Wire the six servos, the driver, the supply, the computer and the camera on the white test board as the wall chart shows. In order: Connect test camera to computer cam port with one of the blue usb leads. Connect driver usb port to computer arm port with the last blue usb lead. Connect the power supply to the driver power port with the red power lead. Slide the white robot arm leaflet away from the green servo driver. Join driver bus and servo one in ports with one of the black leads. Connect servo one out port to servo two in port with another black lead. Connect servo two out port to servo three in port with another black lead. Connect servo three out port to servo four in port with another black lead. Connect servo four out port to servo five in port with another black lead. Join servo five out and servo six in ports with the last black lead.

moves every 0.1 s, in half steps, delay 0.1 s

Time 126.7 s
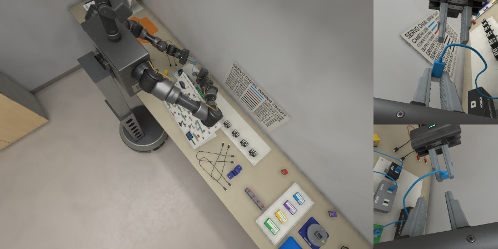C571 R541812463480546586529419550031e552755344 L538816479588500452475585454015e420790529

R490498531
R494506519502500499500
hold
R499500498
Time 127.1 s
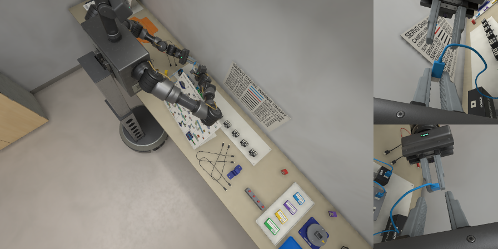C571 R539810468481542589525415546031e552758347 L538816479588500452475585454015e420790529

hold
hold
R498504511
R496508523
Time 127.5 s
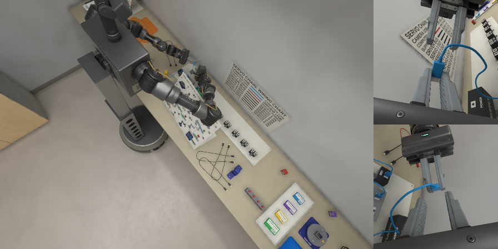C571 R539810468482542589526415546031e552758347 L538816479588500452475585454015e420790529

R494512530e505510530
R493512528499500498500
R494510524
R494510519
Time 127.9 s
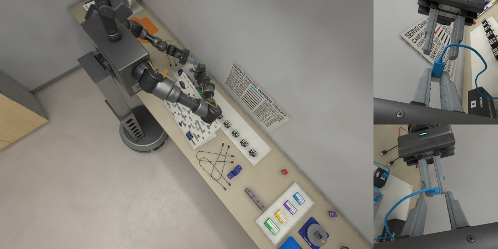C571 R538812473482542589525415546031e552760352 L538816479588500452475585454015e420790529

R497508516
R496506512
R498502507
hold
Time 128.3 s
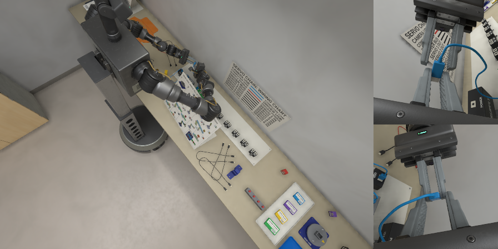C571 R537814476482542589525415546031e552762356 L538816479588500452475585454015e420790529

R500500500
R500500500502500499469
hold
R500500500500500500500
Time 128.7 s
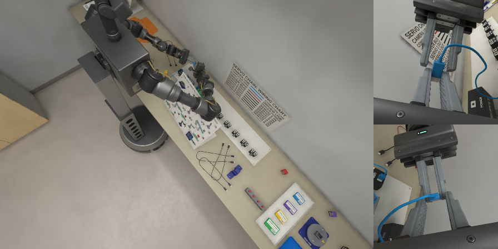C571 R537814477482542589525415546031e552762356 L538816479588500452475585454015e420790529

hold
hold
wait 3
L500500500500500500514
L500500500500500500512
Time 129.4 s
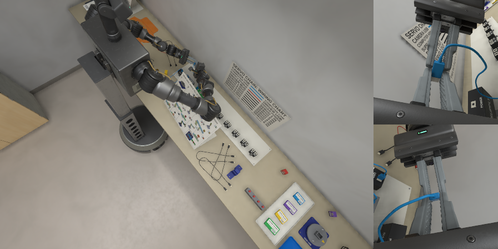C571 R537814477482542589525414546015e552762356 L538815479588500452475585454015e420790529

hold
hold
R504496488 L498500501
R512490468499500503500 L494500502
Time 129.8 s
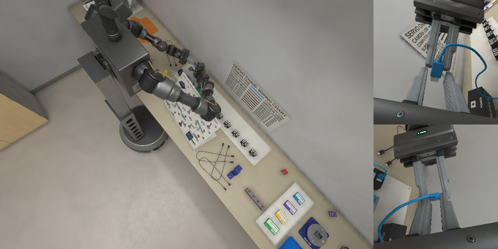C571 R537814477482542589525415546015e552762356 L538816479588500452475585454027e420790529

R530492449496500508500 L491500503
R554502438491500516500 L487500505
R577516436487500522500 L486498507
R587526441484502525500 L486500509
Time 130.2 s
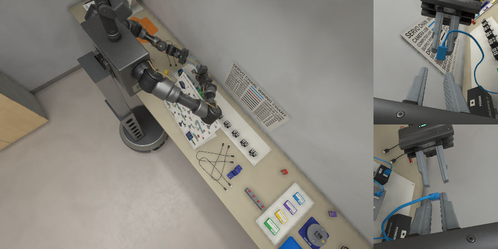C571 R543813468480544588529417548015e552757349 L537816479588500452475585454027e419790530

R587532445482502526500 L487500511
R580536445478502527500 L486500509
R569538445475504526500 L486498507
R552540449473504525500 L484500508
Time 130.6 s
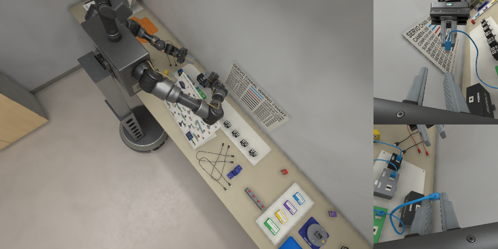C571 R560819456472550582544431557015e554753348 L534816481588500452475585454027e416790531

R532540459473506525500 L484500508
R508538469472506523500 L486500507
R478538480471508521500e509494520 L486500507
R454538489469508520500e502498512 L484500510
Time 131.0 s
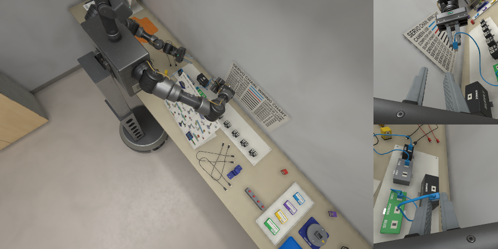C571 R567827447466559573557451566015e556752353 L531816483588500452475585454027e413790533

R429538498468510518500e500508511 L487500511
R412536509469510515500e498514511 L490498512
R400532517473510514500 L494500513
R397528520474510511500 L495500517
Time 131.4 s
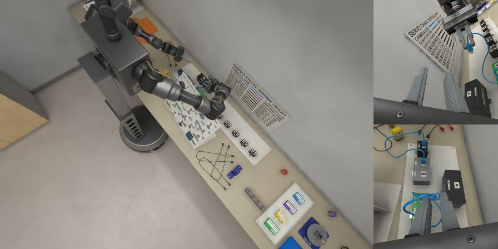C571 R555835447462569562567474570015e556753355 L528816485588500452475585454027e411790535

R397524520476510509500 L498500518
R396522523477510506500 L497500516
R402526529479510506500 L497500514
R409532537481510505500 L497498516
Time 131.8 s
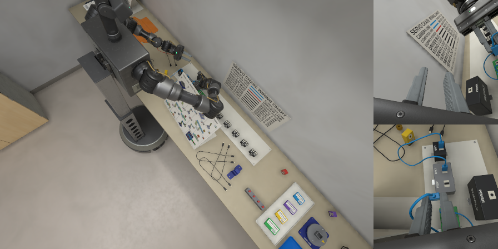C571 R534840451461576552573491568015e555758359 L528816488588500452475585454027e410789536

R442538540484508504500 L497500516
R489538540490504502500 L497500516
R523534534 L498500511
R528524524 L500500506
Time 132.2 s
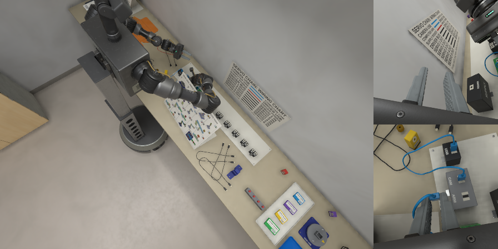C571 R522847459462581545577500564015e553765371 L527816491588500452475585454027e409788537

R517514513 L501500502
hold
L498498501
R500500500
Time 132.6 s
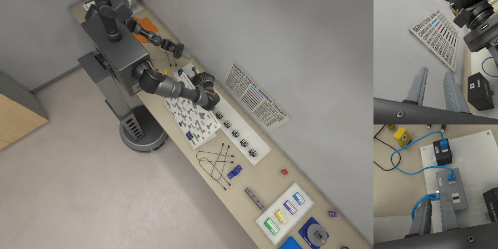C571 R526851462462581545577500564015e552766375 L527816492588500452475585454027e409788538

hold
R503502501
R512504510500502500500
R522510520
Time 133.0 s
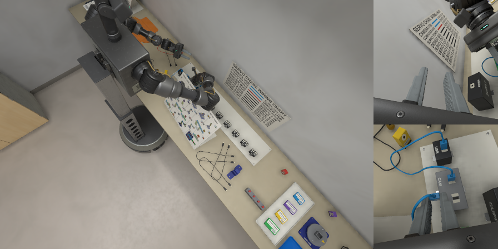C571 R526851462462581545577500564015e552766375 L527816492588500452475585454027e409788538

R528516524
R525522521
R521526516
R512530510
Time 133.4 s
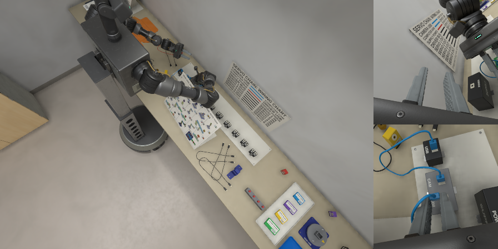C571 R531854466462581545577500564015e551767381 L527816492588500452475585454027e409788538

R508528505
R503524503
R503516501
R500512500
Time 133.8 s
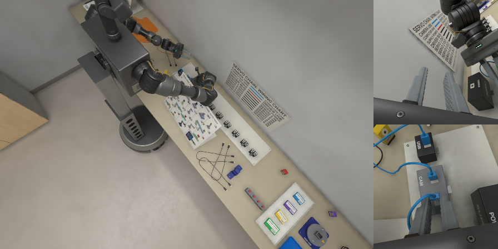C571 R533860468462581545577500564015e550770384 L527816492588500452475585454027e409788538

R500508500
R500508500
R500508500
R498508501
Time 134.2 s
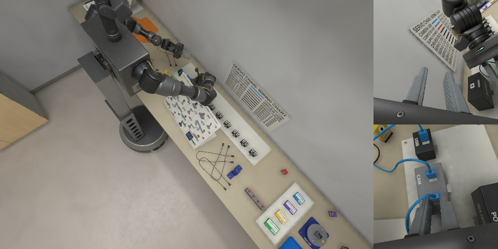C571 R533862468463581545577500564015e549771385 L527816492588500452475585454027e409788538

R498506501
R498506501
R498506501
hold
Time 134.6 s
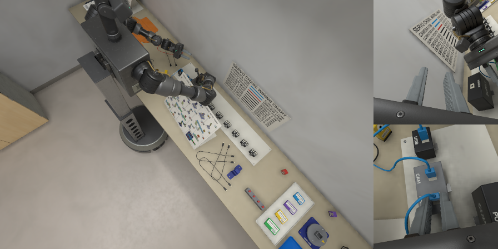C571 R533863468463581546577500564015e548771385 L527816492588500452475585454027e409788538

hold
hold
R500508500
R500512500
R500514500
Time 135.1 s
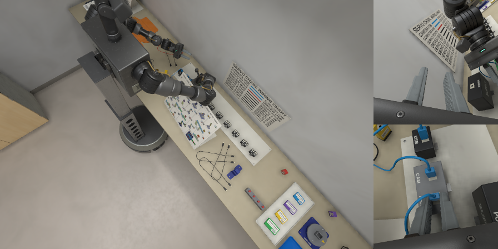C571 R533863468462581546577500564015e548772386 L527816492588500452475585454027e409788538

R500516500
R500514500
R502512499
R500514500
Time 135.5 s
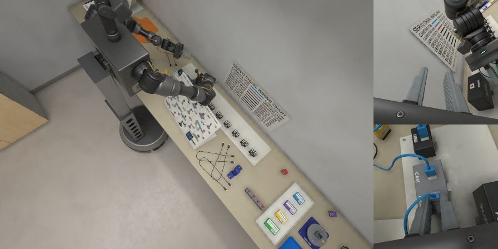C571 R533865468462580546577500564015e548772386 L527815492588500452475585454027e409788538

hold
hold
R500510500
R500506500
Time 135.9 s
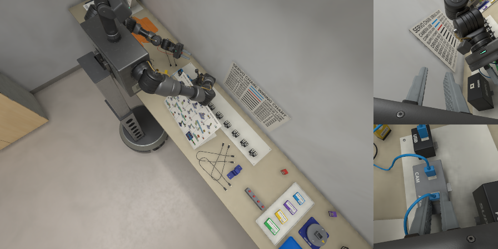C571 R533865468462580546577500564015e548773386 L527815492588500452475585454027e409788538

R500502500500502500500
R500500500
R500498500
hold
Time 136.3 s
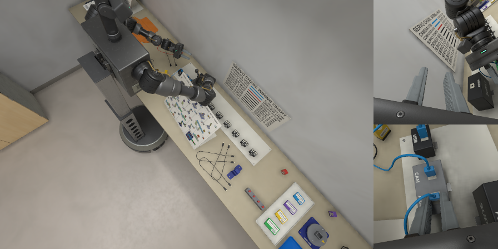C571 R533865468462580546578500563015e548773385 L527816492588500452475585454027e409788538

hold
R500500500
R500502500500500500514
R500502500500500500511
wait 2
R502498499e505492502
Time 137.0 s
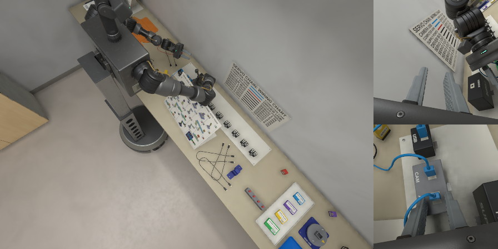C571 R533865468462580546578500563026e548773386 L527816492588500452475585454027e409788538

R504486494 L495498504508502499500
R509468490 L489498510516506498500
R514450484 L481496518526510497500
R515438484502498499500 L475496520532512495500
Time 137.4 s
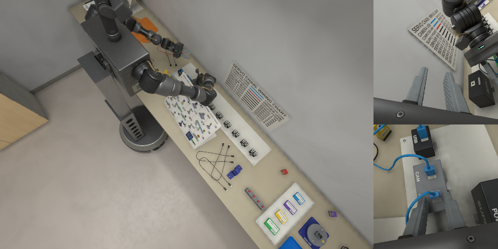C571 R534862467463580546578500563026e549770384 L526815493587502451475588459027e408786540

R511432494505496496500 L475494526536514493500
R500432513508494493500 L475496524538514495500
R490434531512492491500 L477494523538514495500
R485440542513490489500 L475496526537514495500
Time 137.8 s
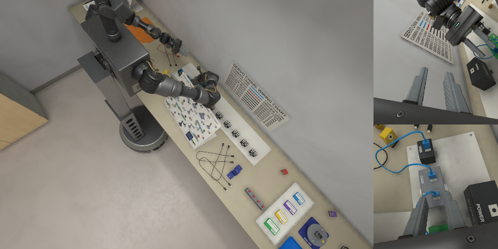C571 R536849466464580548576496565026e554764378 L521814498582512445476596484027e407778548

R482442545515490488500 L476496528537514495500e499444539
R483440547517490488500 L475496526537514495500e500444536
R482440545517490488500 L475494526537514495500e497448533
R482440545516490486500 L475496526537514495500
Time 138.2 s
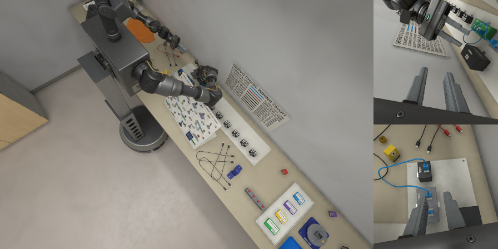C571 R533837474467578554571483569026e555760379 L516814503578524442479597512027e406767555

R482440543516490486500 L475496526537514495500
R479438542517492488500 L476496528537514495500
R481438541517492488500e507478514 L476494528537514495500
R480438539517492488540 L476494528537514495540
